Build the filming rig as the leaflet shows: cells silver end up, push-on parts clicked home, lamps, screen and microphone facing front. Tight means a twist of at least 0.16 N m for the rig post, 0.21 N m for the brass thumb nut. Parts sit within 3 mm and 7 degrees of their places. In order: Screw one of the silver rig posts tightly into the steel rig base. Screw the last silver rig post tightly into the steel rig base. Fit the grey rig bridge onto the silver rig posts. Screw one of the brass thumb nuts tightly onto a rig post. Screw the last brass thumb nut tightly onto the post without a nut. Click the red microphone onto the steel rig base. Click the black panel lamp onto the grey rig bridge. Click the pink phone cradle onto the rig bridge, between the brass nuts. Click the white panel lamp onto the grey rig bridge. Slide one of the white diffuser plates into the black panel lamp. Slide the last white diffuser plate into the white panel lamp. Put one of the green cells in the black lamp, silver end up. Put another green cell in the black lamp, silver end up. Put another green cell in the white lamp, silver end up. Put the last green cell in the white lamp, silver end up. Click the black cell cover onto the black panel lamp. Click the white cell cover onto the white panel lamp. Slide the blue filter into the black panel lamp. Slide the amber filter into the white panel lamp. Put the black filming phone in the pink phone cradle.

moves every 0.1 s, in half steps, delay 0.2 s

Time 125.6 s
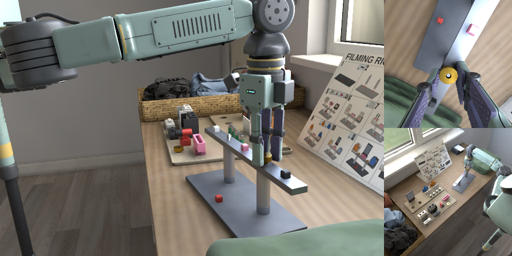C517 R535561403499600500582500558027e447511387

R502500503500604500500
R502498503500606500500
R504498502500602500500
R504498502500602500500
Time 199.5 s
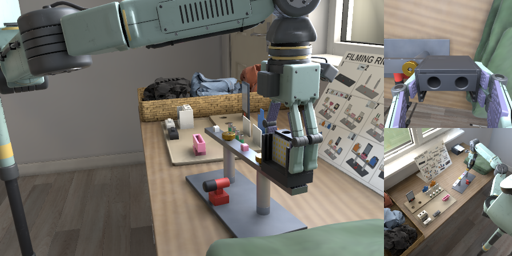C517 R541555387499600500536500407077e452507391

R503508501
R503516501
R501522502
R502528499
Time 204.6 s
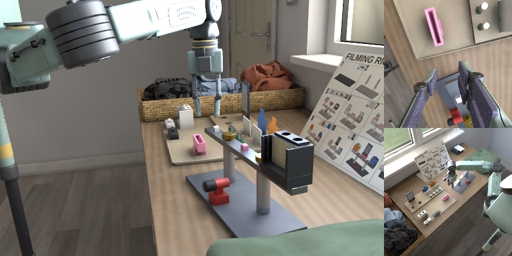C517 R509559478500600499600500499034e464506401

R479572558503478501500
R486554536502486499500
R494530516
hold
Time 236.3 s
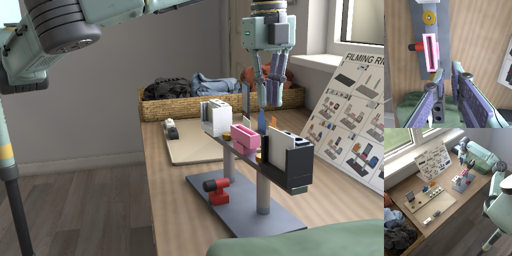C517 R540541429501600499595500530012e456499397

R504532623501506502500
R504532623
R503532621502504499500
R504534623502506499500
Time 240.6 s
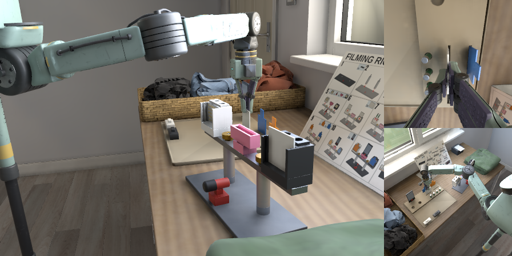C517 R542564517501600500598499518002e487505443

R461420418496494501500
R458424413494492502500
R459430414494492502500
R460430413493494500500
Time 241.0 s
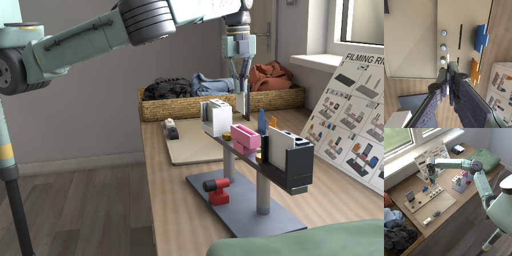C517 R534546501502600497597499523002e479496429

R459428412493494500500
R458428410496492501500
R458442410496492501500
R455458405493492500500
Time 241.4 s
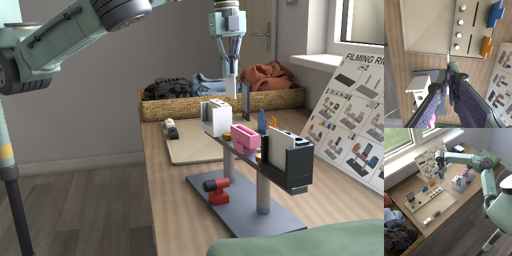C517 R524529480503600493596499529002e468488415

R454484403493492500500
R457506408494492499500
R471528435496494501500
R485538467
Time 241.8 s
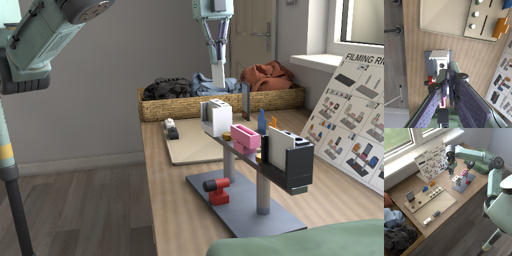C517 R514524460506599489594499535002e454487401

R495528489
R499512496
hold
hold
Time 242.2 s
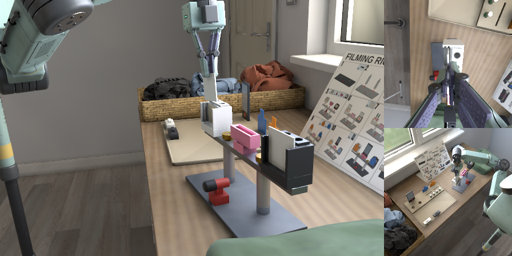C517 R513530456505599488593500536002e452490397

R501500502
R501502502
R501504502
R501506502
R501506502
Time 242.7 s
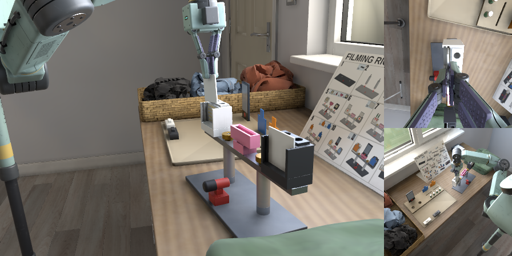C517 R513530456505599488593500536002e452490397

R500506500
R500504500
R500504500
R498504501
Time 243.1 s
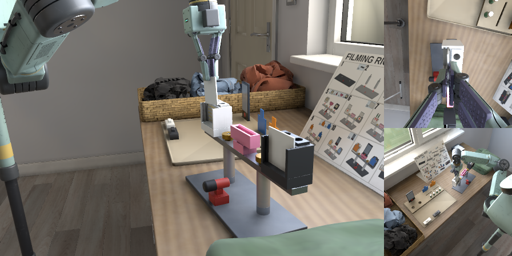C517 R513531456505599488593500536002e452491397

R498504501503500501500
R500504500
R501504497507500503500
R504504495512500504500
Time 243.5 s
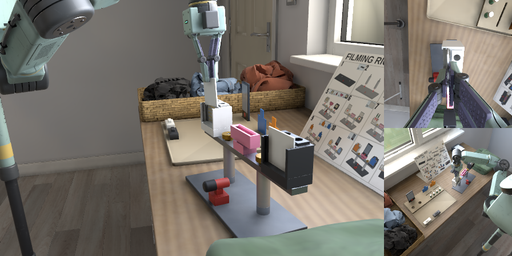C517 R513532456505599489593499536002e452491397

R503506493513500505500
R503506493513500505500
R502510496
R502510496506500501500
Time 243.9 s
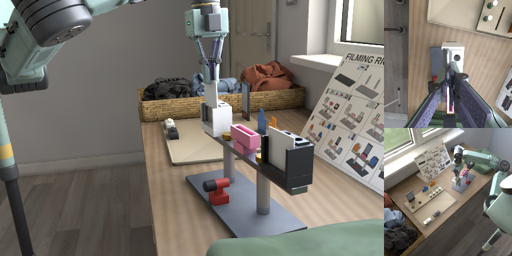C517 R513533455501600498594500535002e451495394

R501512497
R502512499
R500512500
R500510500
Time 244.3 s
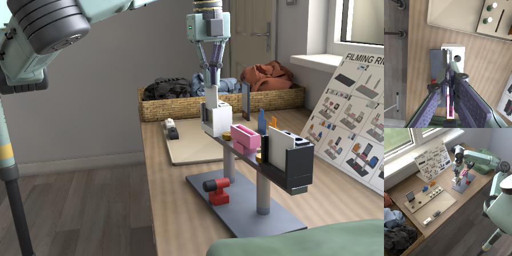C517 R514536454501600500594499535002e451497393

R500510500
R500510500
R500510500
R500510500e497496499
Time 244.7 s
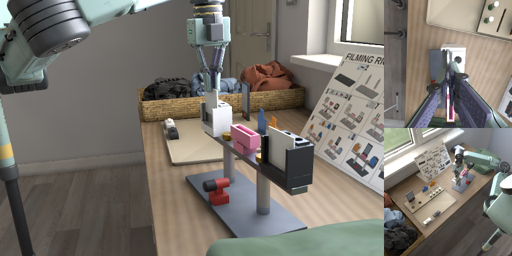C517 R514538454501600500594499535002e451498393

R500512500e494486502
R500510500e491482501
R500510500e496490501
R500510500
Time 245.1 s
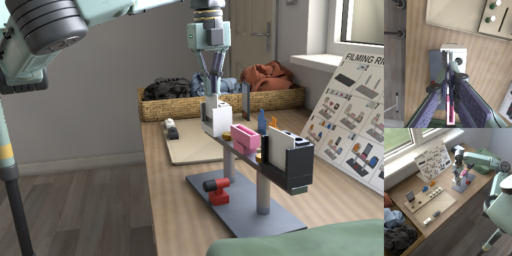C517 R514540454501600500594499535002e450496393

R500510500
R500510500
R500510500
R500510500
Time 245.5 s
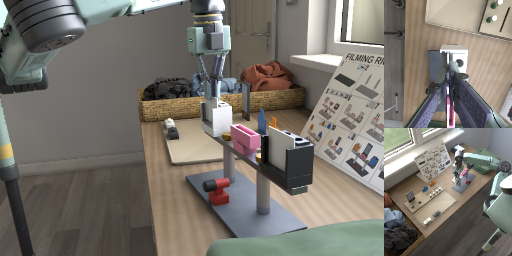C517 R514542454501600500594499535002e449497392

R500508500
hold
hold
R500500500
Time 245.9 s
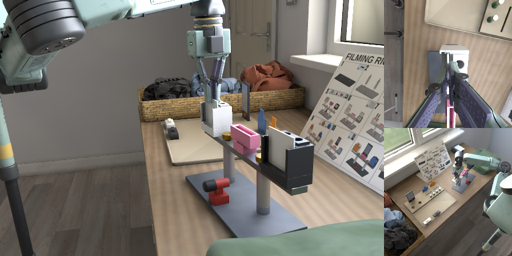C517 R514543454501600500594499535002e449497392

hold
hold
hold
R500500500500500500515
R500502500
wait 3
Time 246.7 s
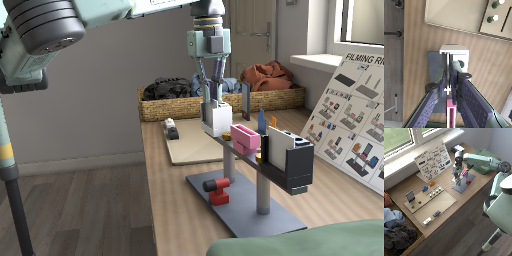C517 R513544454501600500594499535017e449497392

hold
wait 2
R502496499
R500476500
R505458507500502500500
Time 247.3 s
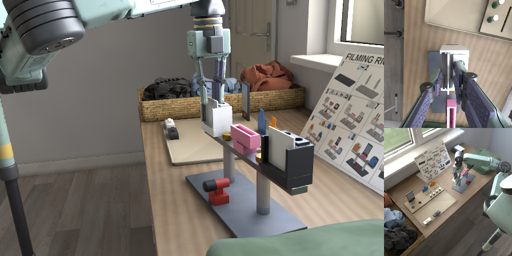C517 R513544454501600500594499535021e449497392

R519454531500504500500
R534466557498508501500
R547488579498512501500
R551512589500514500500
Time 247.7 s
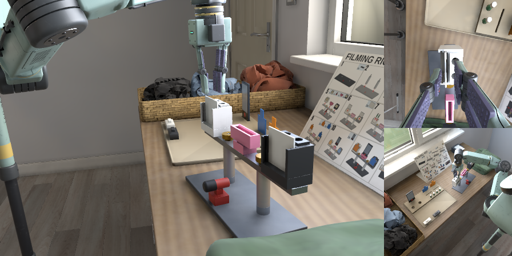C517 R517535460500600500595500532021e454492398

R547544579502512499500
R540570570502510499500
R535590558502508499500
R532602554500508500500
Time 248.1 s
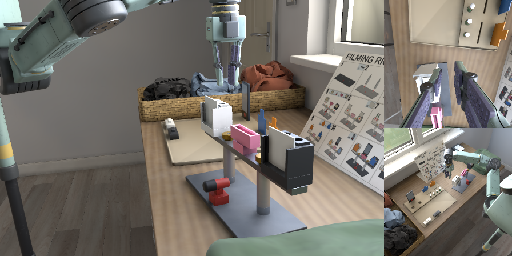C517 R527543477500600500597500524021e468494411

R530606547500508500500
R525602544501508497500
R520584533
R512562521502502499500
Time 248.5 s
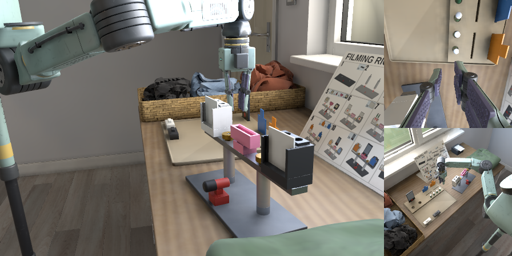C517 R534565488499600499598501518021e477504419

R507534510502502499500
hold
R500500500
hold
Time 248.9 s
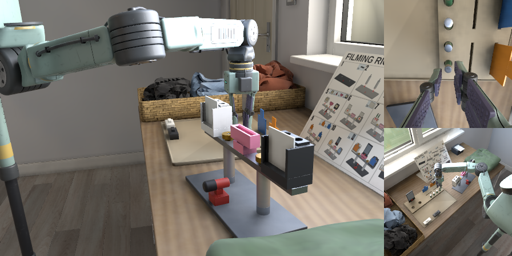C517 R535573491500600500599500517021e479508421

R500504500
R499512498
R497520499
R500522500
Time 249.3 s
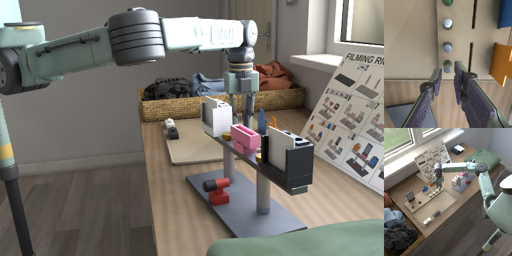C517 R535573491500600500599500517021e479509420

R500520500
R500512500
hold
hold
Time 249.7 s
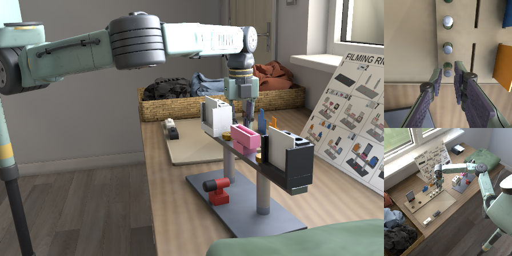C517 R535578491500600500599500517021e479511420

R500500500500500500479
hold
hold
hold
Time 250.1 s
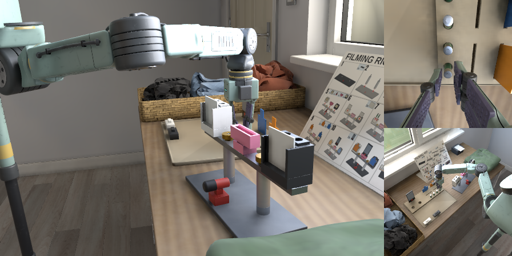C517 R535578491500600500599500517014e479511420

hold
hold
hold
hold
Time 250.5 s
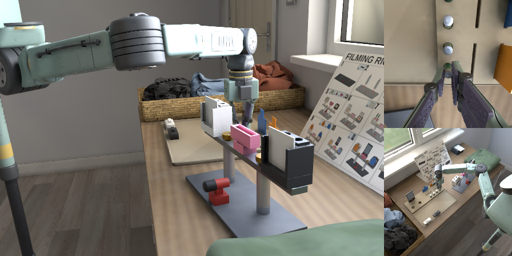C517 R535578491500600500599500517011e479511420

R500492500
R500480500
R499466498
R500456493500502500500
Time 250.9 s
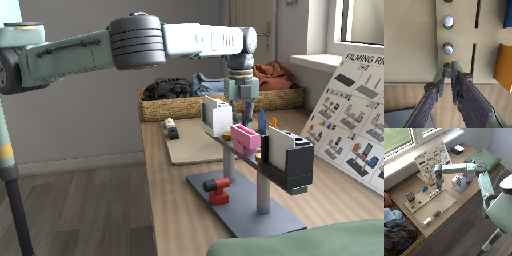C517 R535576491500600500599500517011e479510420

R504444466500508500500
R507436435500518500500
R509432407500524500500
R508438395501528502500
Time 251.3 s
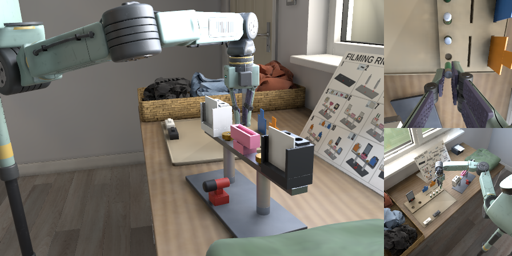C517 R536563482501600500600499508011e475504416

R510440387500530500500
R512444386498530501500
R509446390498528501500
R511448388498530501500
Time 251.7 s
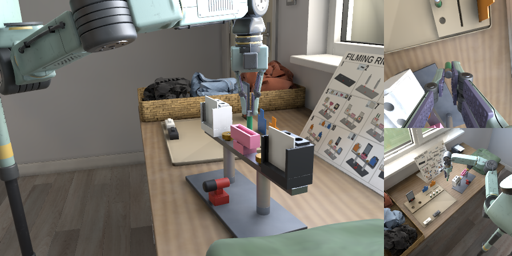C517 R538551460501600501599500488011e465498406

R511450388500530500500
R511450384500530500500
R511450384497530499500
R512450386497530499500
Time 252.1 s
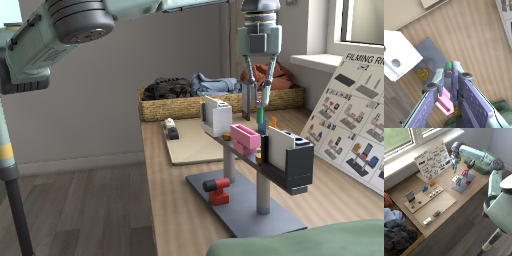C517 R540539433500600501593500464011e458494400

R512450386498532501500
R511450384500532500500
R512454386499530498500
R511460388497530499500
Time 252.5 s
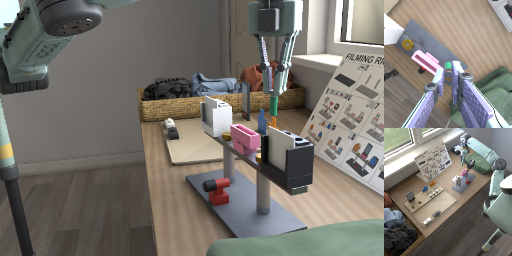C517 R542529411500600501584501446011e455490400

R511484396497528499500
R510512404497526499500
R508538437497516499500
R505548475497506499500
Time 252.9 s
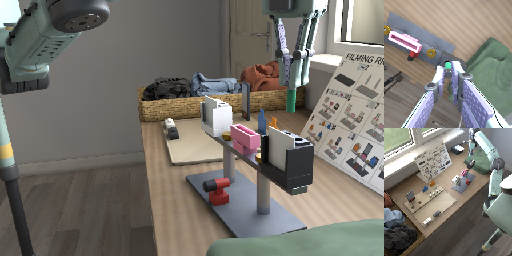C517 R544526386500600501569500428011e459491403

R503534493
hold
hold
hold
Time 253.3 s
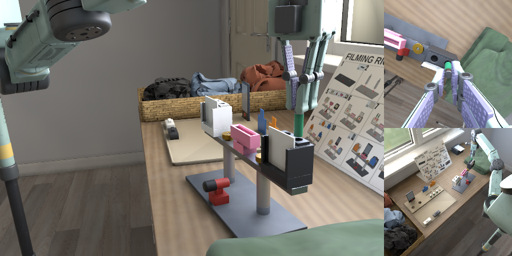C517 R545532384501600500569499427011e459494401

R499504503
R498506501
R498510501
R500510500
R500512500
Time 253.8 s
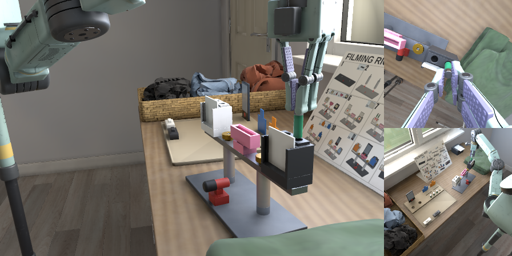C517 R545533384501600500569499427011e458494400

R500512500
R500512500
R500510500
R500510500
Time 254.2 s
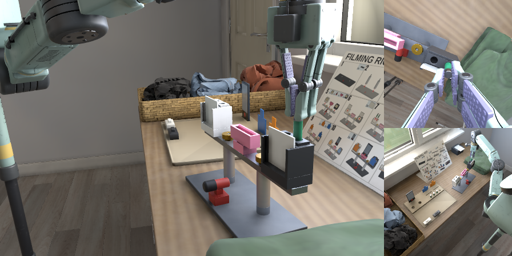C517 R545535384500600500569499427011e458495400

R500510500
R501510502
R501512502
R503512501
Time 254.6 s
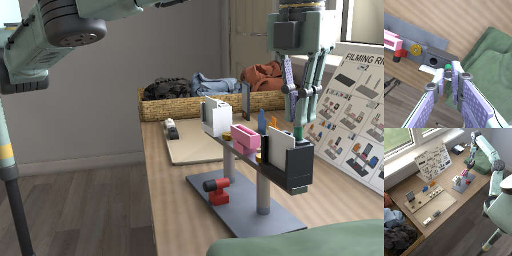C517 R545537384500600500569499427011e457496399

R503512501
R501510502
R501510502
R501512502
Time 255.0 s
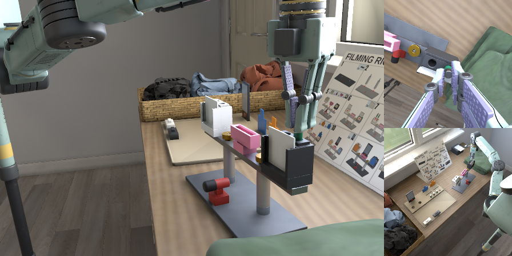C517 R545540384500600499569499427011e457497398

R501512502
R501512502
R501512502
hold
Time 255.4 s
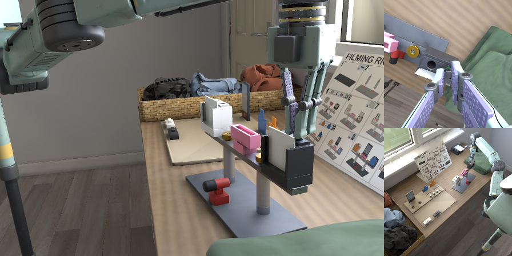C517 R545542385500600499569499427011e457498397

R503504501
hold
hold
R500500500500500500500
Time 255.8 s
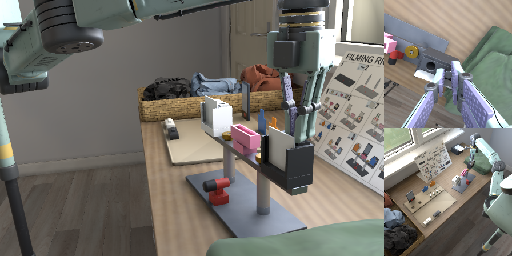C517 R545543385500600499569499427011e457499397

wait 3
R500500500500500500510
hold
hold
R500500500
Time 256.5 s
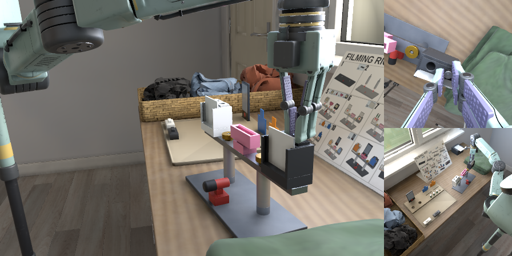C517 R545543385500600499569499427019e457499397

R500492500
R501470502
R500454514502502499500
R497458548
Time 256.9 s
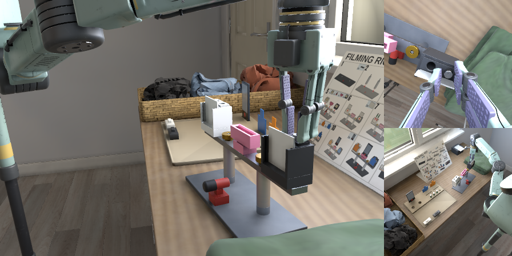C517 R545539385500600500568499427021e457497398

R493474582
R490490606
R487508620500502500500
R487524620
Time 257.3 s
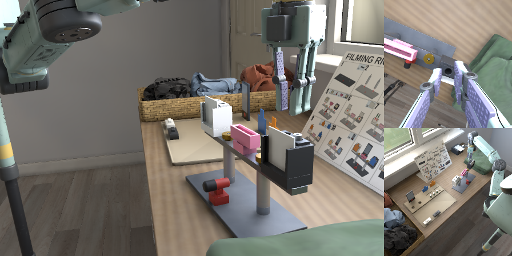C517 R544534401501600500568499427021e455493398

R488532622501502502500
R488536622
R488536624503502501500
R487536620
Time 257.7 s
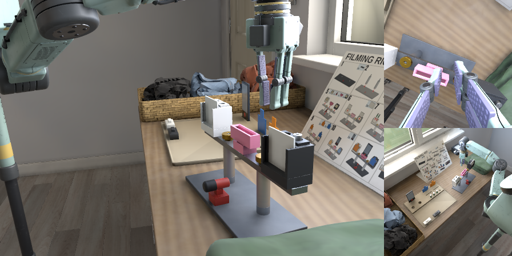C517 R541541427501600499567499426021e456493399

R489538619501502502500
R489542616501502502500
R489544619
R488546617502502499500
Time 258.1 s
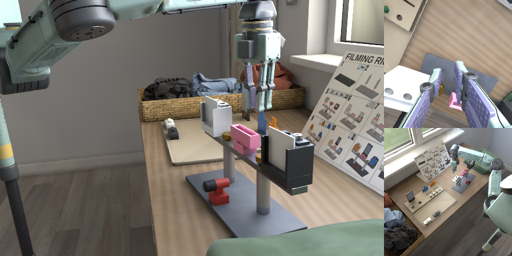C517 R538550456500600499566500425021e462494404

R488546614
R488548617502502499500
R488548614
R489550612501502502500
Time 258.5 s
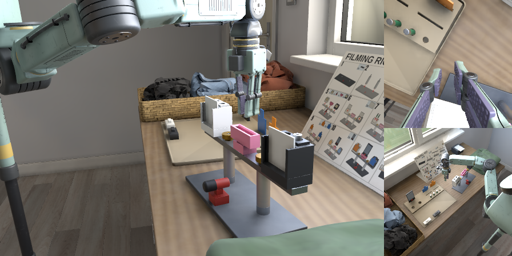C517 R536559478500600500565500424021e471497414

R490554599
R493552575
R497540546502502499500
R498520518
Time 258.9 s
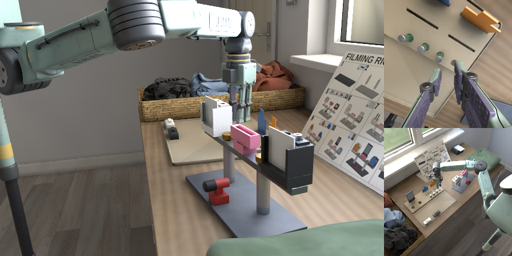C517 R534571500499600500564500423021e480502426

hold
hold
hold
R503510501
